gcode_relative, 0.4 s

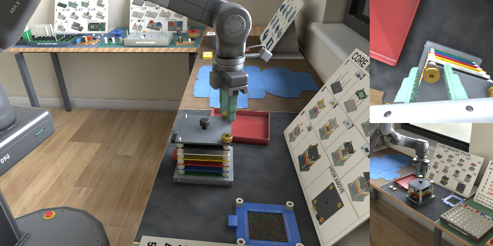R 697 153 879, 0 0 -100, 53 -85 0, 35. Base. Camera 789 -516 1241, -26 83 -50, 96 27 -4

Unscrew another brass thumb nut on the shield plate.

G91 G1 X0.1 Y-0.3 Z-0.1 A0.0 B0.0 C6.2 S0.3
